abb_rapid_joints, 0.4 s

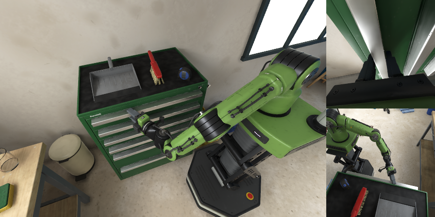R joints -10 104 -25 57 62 0 -15, 555 -264 915, 42 -91 -5, -1 5 -100, 28. Torso joints 317. Camera 558 273 1477, -21 -66 -72, -94 34 -4
MoveAbsJ [-10.5,104.1,-24.7,56.5,62.1,0.3,-15.3], vmax, fine, tool0;
g_MoveTo 28.3;
Set_torso [316.9];

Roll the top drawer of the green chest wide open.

MoveAbsJ [-18.7,101.6,-20.1,61.0,66.2,3.3,-13.3], vmax, fine, tool0;
g_MoveTo 0.9;
